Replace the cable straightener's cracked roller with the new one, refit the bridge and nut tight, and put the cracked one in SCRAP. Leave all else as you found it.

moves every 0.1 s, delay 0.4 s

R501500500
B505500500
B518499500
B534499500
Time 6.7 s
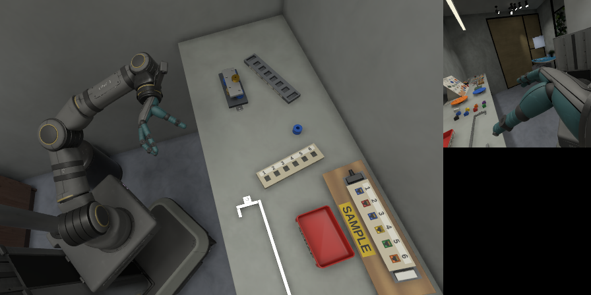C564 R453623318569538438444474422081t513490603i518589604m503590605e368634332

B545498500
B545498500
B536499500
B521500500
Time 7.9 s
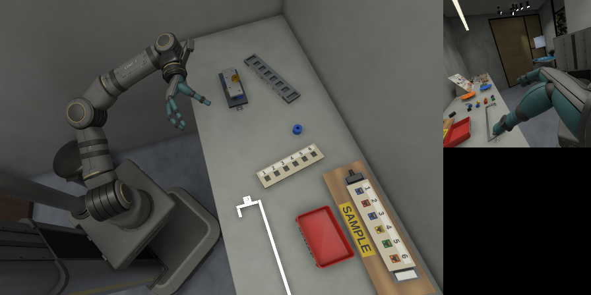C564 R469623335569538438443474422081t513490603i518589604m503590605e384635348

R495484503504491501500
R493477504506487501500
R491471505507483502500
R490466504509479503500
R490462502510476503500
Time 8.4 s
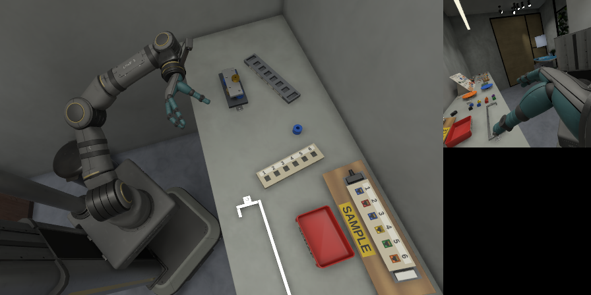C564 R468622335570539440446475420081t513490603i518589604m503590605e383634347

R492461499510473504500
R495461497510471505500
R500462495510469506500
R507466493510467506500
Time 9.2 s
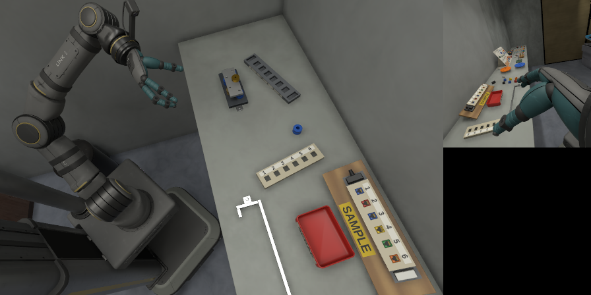C564 R463598339585553497500494400081t513490603i518589604m503590605e368616325

R542513517501468508500e536481462
R544525527499468508500e541485471
R542535536497470507500e545489480
R537544545495471506500e545492490
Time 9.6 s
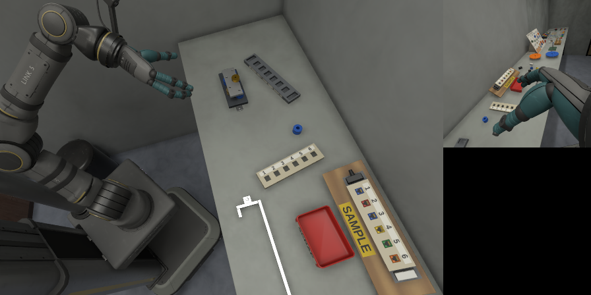C564 R469590338572559537542506409081t513490603i518589604m503590605e371606305

R530551552493472504500e543496500
R523556555491474503500e540499509
R515558556489475501500
R507558555489477500500
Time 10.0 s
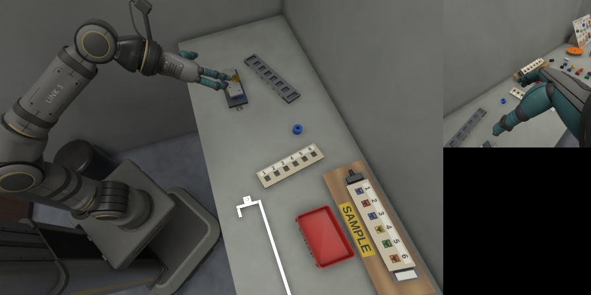C564 R484598347545566561573512433081t513490603i518589604m503590605e385599293

R500556552489479499500
R496552547490481498500e518506524
R492546541490483497500e511506525
R490539535491485497500e506506523
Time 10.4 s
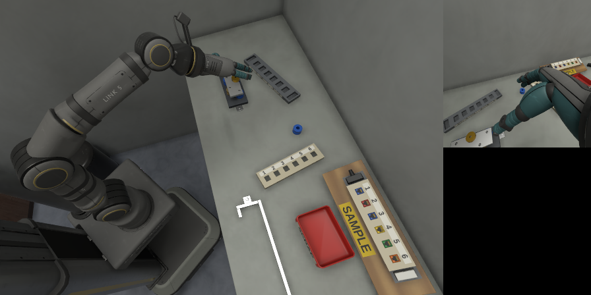C564 R493618367520574564591510460081t513490603i518589604m503590605e401599295

R490532528493488497500e505505518
R493525521495491497500e503504514
R495517514496494498500
R497509507498496499500
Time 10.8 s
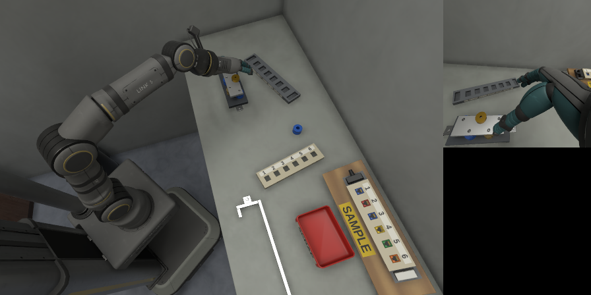C564 R492638384506583556598505483081t513490603i518589604m503590605e409601304

hold
hold
R500500500
hold
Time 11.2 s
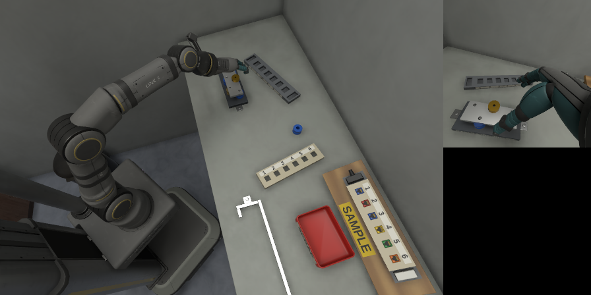C564 R489649393502587549600500496081t513490603i518589604m503590605e411602310

hold
R502504502496500500500t500504501i500496501m500496500
R503508506491500500500t500510501i500490501m500490500
R504513510486500500500t500511501i500488501m500488500
R504516513483500500500t500513500i500488500m500488500
R506518514481500500500t500511500i500489500m500488500
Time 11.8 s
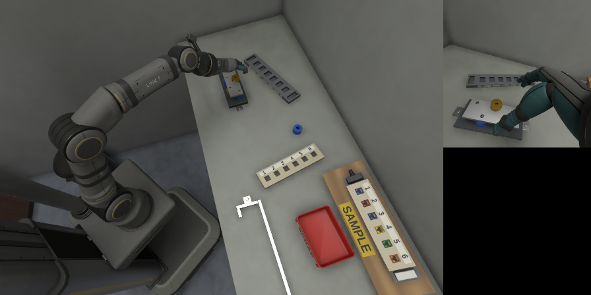C564 R489650394501587549600500498081t513490603i518589604m503590605e411602310

R506520515480499500500t500511500i500490500m500488500
R506520515480499500500t501515499i500491499m500495499
R505519513481499499500t500501500i500499500m500499500
R504517510485500499500t500505500i500495500m500497500
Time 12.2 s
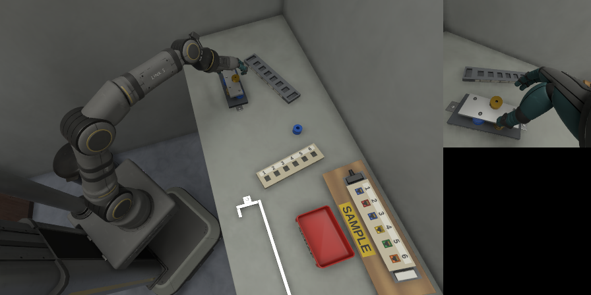C564 R490654396501594535600500498063t513502605i518576606m503577605e414606317

R503516508489500500500t499498500i500500501m500497500
R502516505494500500500i500499500m500498500
R501516502i500501500
R500510500t500499500
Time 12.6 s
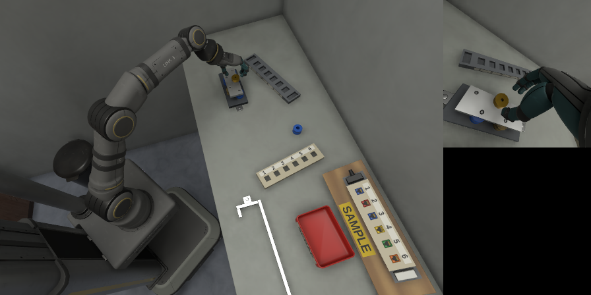C564 R492662401500600510600500499040t513515604i518565605m503568605e420616330

Ri500501500
R501501499
R501500499
hold
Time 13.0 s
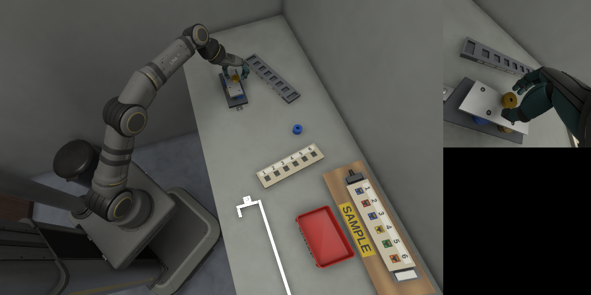C564 R493668403500600500600500499040t512513604i518565606m504566605e422622335

hold
hold
hold
hold
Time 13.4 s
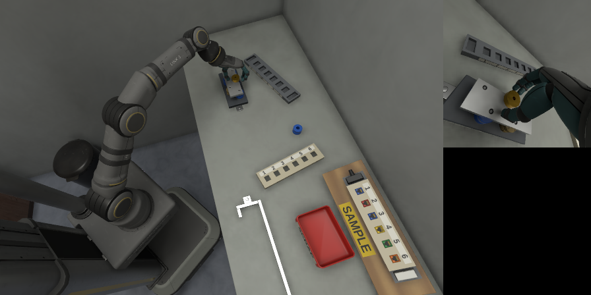C564 R493669402500600500600500499040t512513604i518566606m504566605e422622335

hold
R501499499t500505500i500494500m500495500
hold
Rt500505500i500494500m500495500
R500499500t500504500i500494500m500495500
Rt500504500i500494500m500495500
Rt500504500i500498500m500495500
Rt500499500m500495500
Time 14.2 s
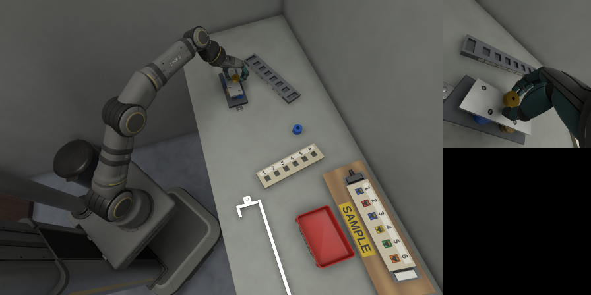C564 R493669402500600500600500499032t513517604i518561606m504562605e422622335

Rt500501500i500497499m499500500
Rt501512497i500488497m500497499
Rt502525492i499481494m500493497
Rt503532487i499476491m501490496
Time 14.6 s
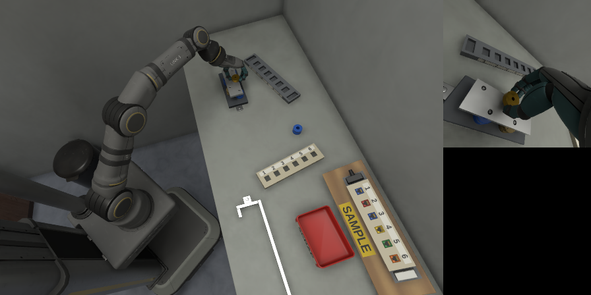C564 R493669402500600500600500499026t513519605i518558606m504556605e422622335

Rt502524492i499481494m501493497
R500499499500497500500t502521493i498483494
R500499499500492500500
R500499499500486500500t503521493
R500500499500482500500t503524491i498482493m500492497
R500499499500480500500t503527489i498480492m500491496
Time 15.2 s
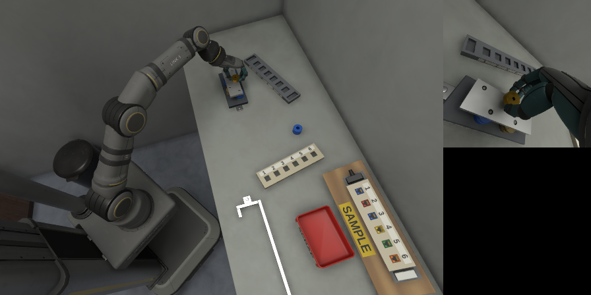C564 R493669402500600500600500499021t512522604i521555606m503555605e422622335

R500499499500479500500t503530487i498478491m500490496
R501499499500479500500m501490496
R501499499500478500500t502529488
R501499499500478500500
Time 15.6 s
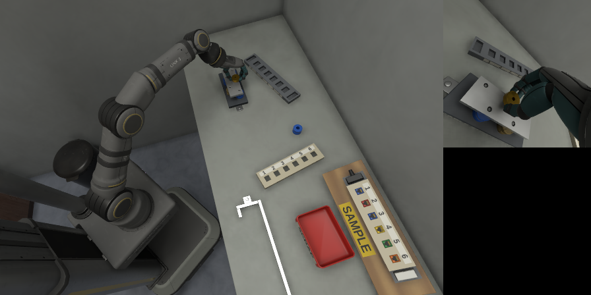C564 R493669403500600500599500513022t513522604i519556606m503556605e422619332

R501499499500479500500
R501500499500479501500
R500500499500479501500
R500500499500478501500
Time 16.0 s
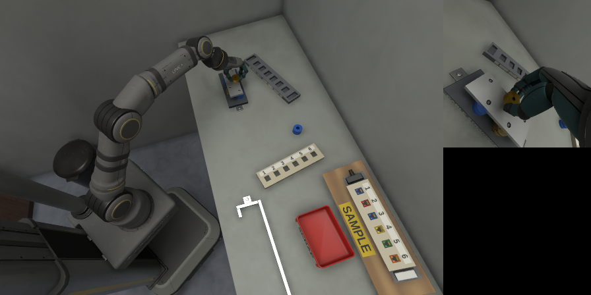C564 R493669403500600500592500539021t514522604i518556606m503555605e423615327

R501500499500479500500
R501500499500479500500
R501500499500479500500
R501500499500480500500
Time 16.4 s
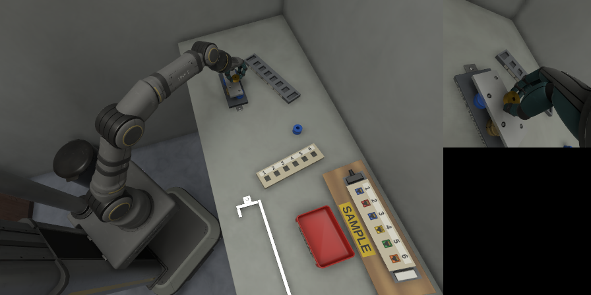C564 R493669403500600500578500563021t514522604i518556606m503555605e426614322

R501499499500483500500
R501499499500488501500
R501500499500493501500
hold
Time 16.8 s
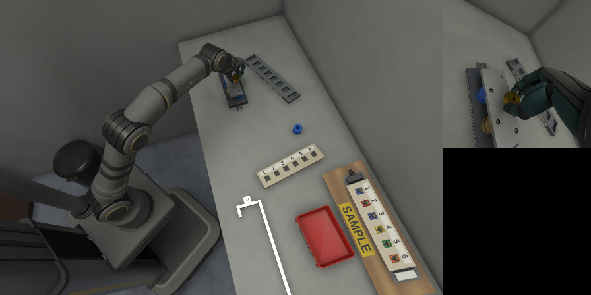C564 R493669403500600500558500581021t514522604i518556606m503555605e431615319

hold
hold
R493499493t500516495i499488496m500495498
R484499489t500499500i500499500m500499500
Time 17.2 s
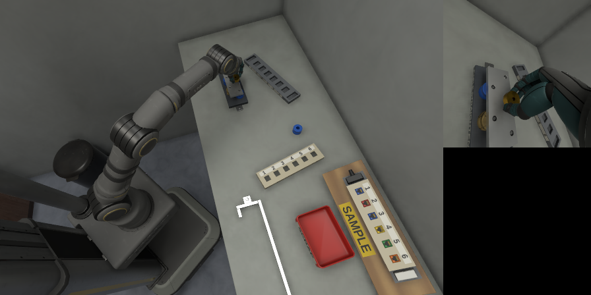C564 R493669403500600500544500590021t514522604i518556606m503555605e435617317

R473499492i500499500m500499500
R468500500t501494501i500498500m501496499
R482500515t500495500i500500499m501490497
R503500526t500496500i500503499m501493497
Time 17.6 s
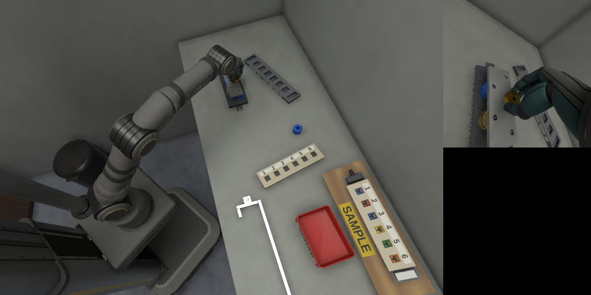C564 R492669402500600500543500590022t513525604i518559606m503559605e435616316

R519500523t500493500i500506499m500503499
R526501509t499495500
R528499495
R528499489
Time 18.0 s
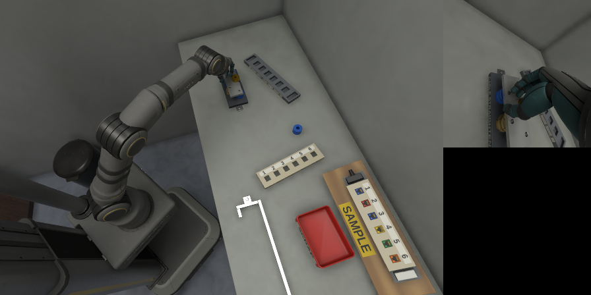C564 R484668404500600500543500590026t514520604i518559606m503559605e430612315

R530499489t496501500
R532500487t491504500
R519500479t490511500
R498500471t495508500
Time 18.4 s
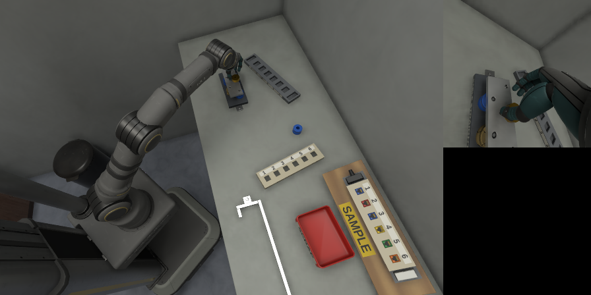C564 R493669407499600500543501590038t518513604i518564605m503563605e436620321

R483498475t499502500
R477499488t501499500
R474500503
R471500511i500499500
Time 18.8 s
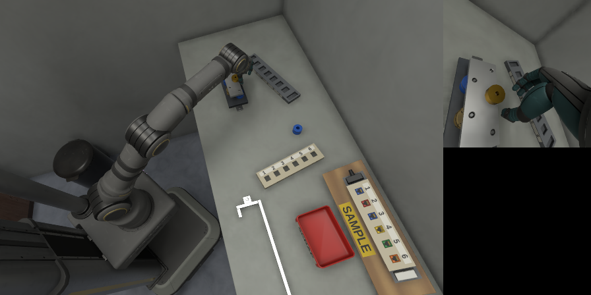C564 R501669401499600500543500590036t512515604i518564605m503563605e440623320

R464500514i501496500
R464500513i502489500
R479500520i501490500
R502499528i500497500m502489499
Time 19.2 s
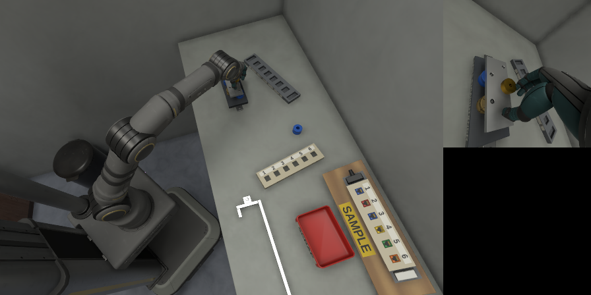C564 R494668397500600500544500590039t512515604i516570605m503563605e434614313

R520500524i500501500m501497500
R527501510m500500501
R529500495m500502500
R528500489
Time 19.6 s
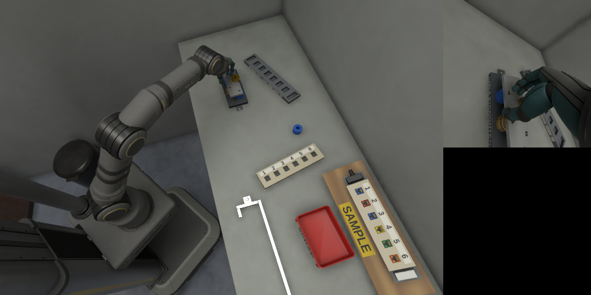C564 R484668404500600500543500590036t512515604i518562605m503564605e430612315

R530499488t497501500
R531500487t491504500
R519500479t490510500
R498500471t495508499
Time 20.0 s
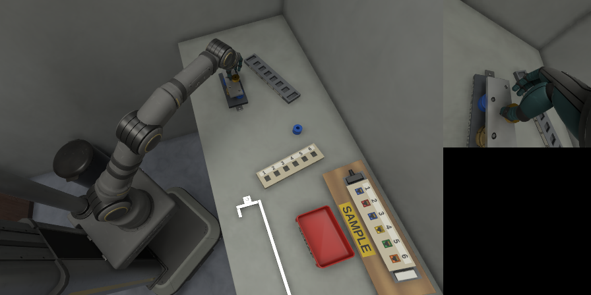C564 R493668407499600500543501590038t518513605i518564605m504563605e436620321

R484498474t499502499
R478499487
R475500503t501499500
R471500511
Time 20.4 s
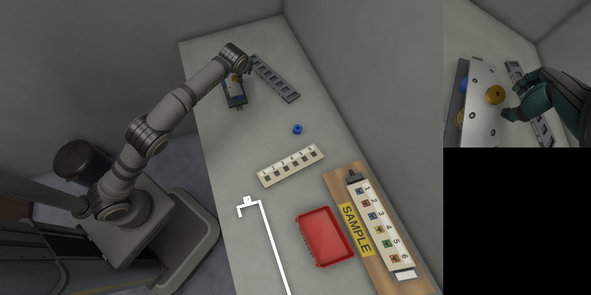C564 R501669401499600500543500590037t512514605i518564605m504564605e440623320

R464500515
R463500515i503490500
R479500520i502489499m502491499
R502499528i500497500m501490499
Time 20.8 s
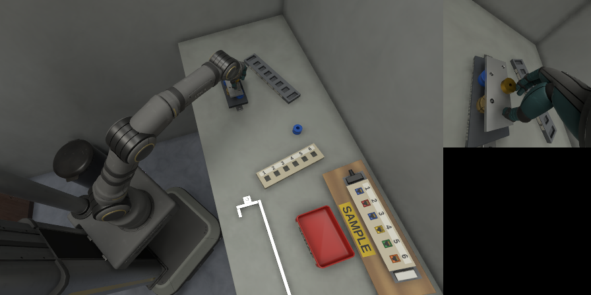C564 R494668397500600500544500590039t512515604i515569605m504564605e434614313

R519500524i500501500m500497500
R527501510m499500500
R529500495
R528499489m500501500
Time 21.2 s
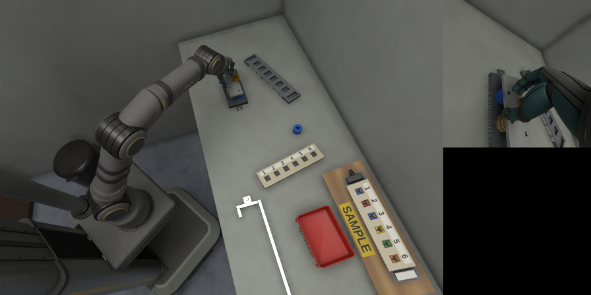C564 R484668404500600500543500590036t512515604i518562605m504564605e430612315

R530499488
R531500487t491503500
R520500479t490510500
R500500471t494509499
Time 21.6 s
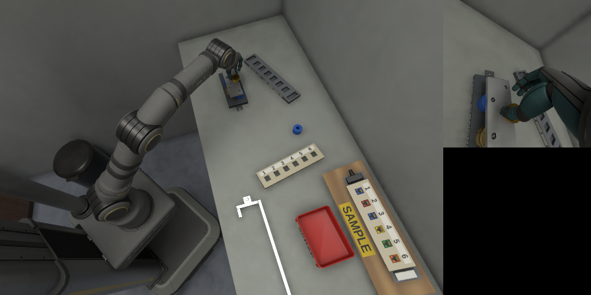C564 R493668408499600500543501590038t519514604i518564605m503563605e436620321

R492498474t499503500
Rt501500500
hold
hold
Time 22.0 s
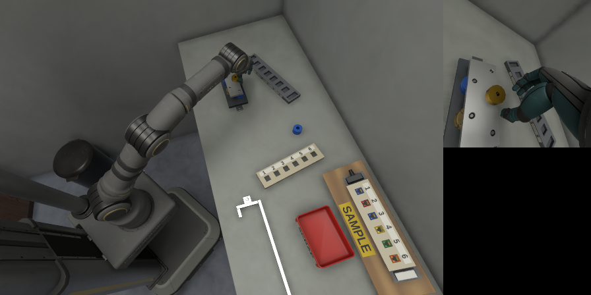C564 R501669401500600500543500590037t513514604i518564605m504564605e440623320

hold
R492500499
R483499500
R475499505
R471499511
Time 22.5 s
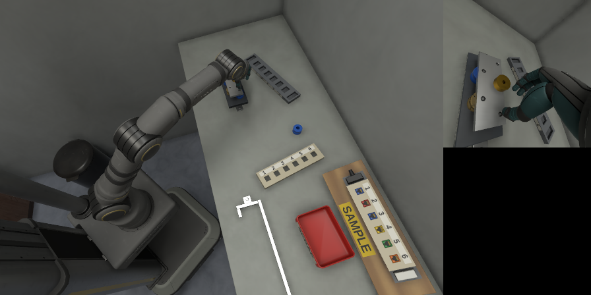C564 R499668396500600500543500590036t513515604i518564605m504564605e437617314

R464500515
R464500514i503489500
R479500520i501489500m502491499
R501499528i500497500m501490499
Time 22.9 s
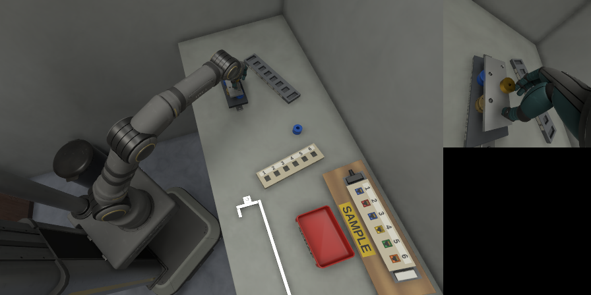C564 R495668396500600500544500590037t513515604i516567605m504564605e434614313

R519500524i500501500m500497500
R527501509m499500500
R529500495m500501500
R528500489m500501500
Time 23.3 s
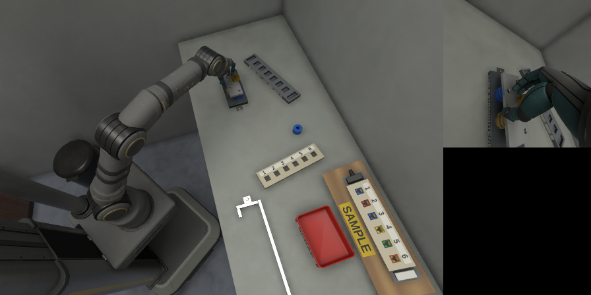C564 R484668403500600500543500590036t513515604i518563605m503566605e430612315

R530500488
R531500487t490503500
R519500479t488510500
R498500472t494509499e495479473
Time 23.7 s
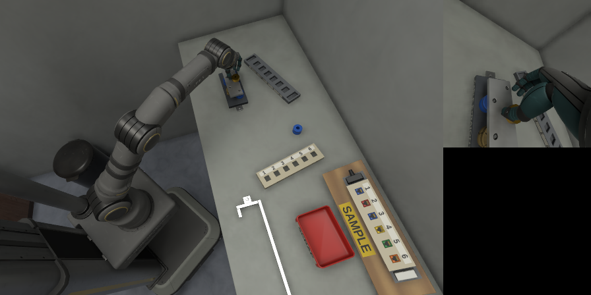C564 R492668408499600500543501590036t516515604i518563605m503563605e435620321

R484498474t499503500
R478499487t501500500
R475500503
R471500511
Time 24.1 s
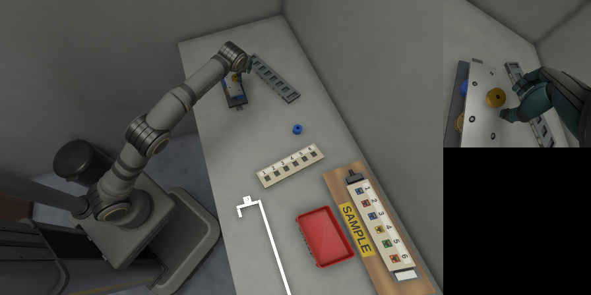C564 R501669403499600500543501590038t512513605i518564605m503563605e440623320

R464500515t501499500i501497500
R464500514i502490500
R479500520i501490500m502491499
R502499528i500498500m501490499
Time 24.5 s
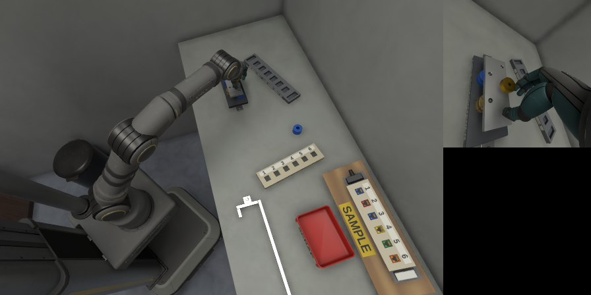C564 R495668396500600500544500590037t512516604i516566605m503563605e435615313

R519500523m500497500
R527501509i500502500m500501500
R529500495m500501500
R528500489m500501500
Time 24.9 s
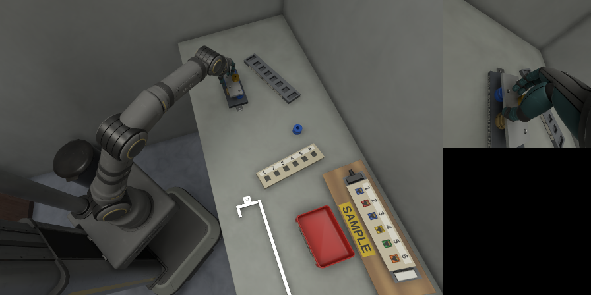C564 R484668403500600500543500590037t513515604i518563605m503565605e430612315

R530499488
R532500487t491504500
R519500480t490510500
R498500471t495508499
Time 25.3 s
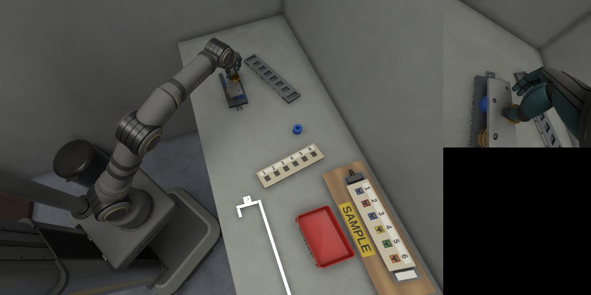C564 R492668408499600500543501590037t516514605i518563605m503563605e436620321

R483498474t499502500
R478499487t501500500
R475500503
R471500511
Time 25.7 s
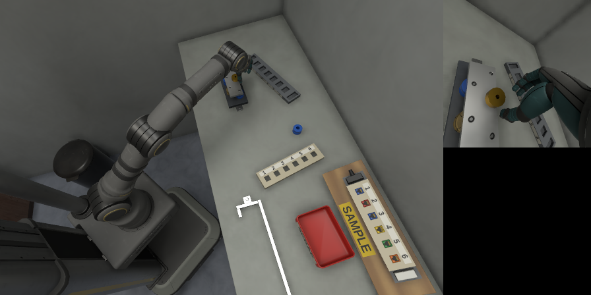C564 R501668403499600500543501590038t513513605i518564605m503563605e440624320

R464500515i501497500
R464500514i503490500
R479500520i501489499m502491499
R501499528i500497500m501490498
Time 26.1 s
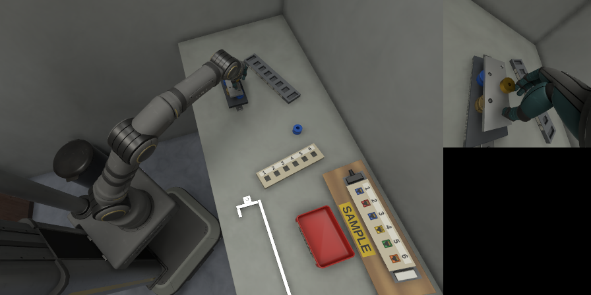C564 R495668396500600500544500590037t512515605i516566606m503563605e435615313

R519500524i500501500m500497499
R527501509m500501500
R529500495m500501501
R527499489
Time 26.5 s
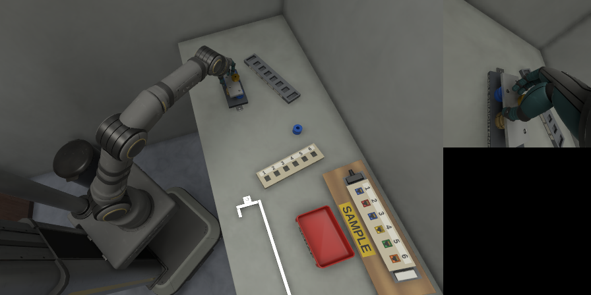C564 R484668403500600500543500590036t513515605i518563605m503566606e430612315

R530499488
R532500487t490503500
R520500479t490509500
R500501471t494508499
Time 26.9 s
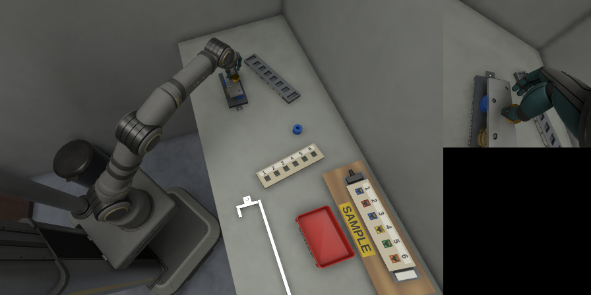C564 R492668408499600500543501590037t516515605i518563605m503564605e436620321

R492498474t499503500
R494499487t501500500
hold
hold
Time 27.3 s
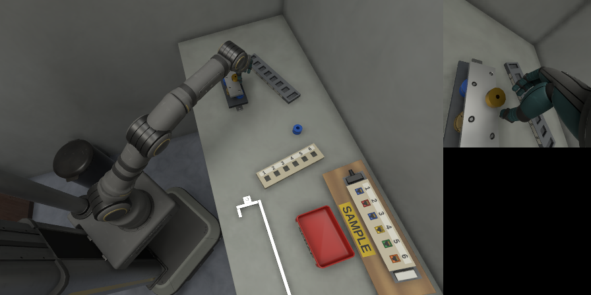C564 R501668403499600500543501590038t513513605i518564605m503563606e440623320

hold
R492499499
R484499500
R475499505
